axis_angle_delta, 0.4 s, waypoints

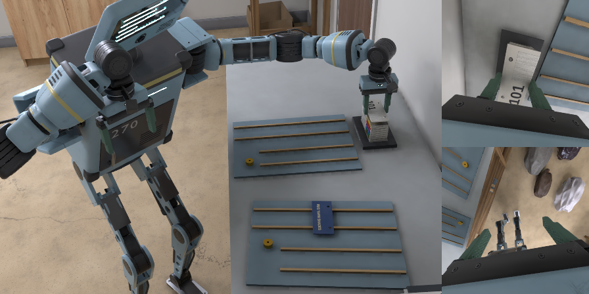R 398 -167 363, 0 0 -100, 0 -100 0, 110. L 507 654 98, -1 1 -100, -63 -77 0, 55. Base. Camera 1382 -614 1088, -65 47 -59, 63 77 -9

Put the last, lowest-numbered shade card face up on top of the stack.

right position: 0.0 0.0 0.0
left position: 0.0 0.0 -0.8; rotation: -1.00 -0.06 0.04 0.5; gripper: 4.7
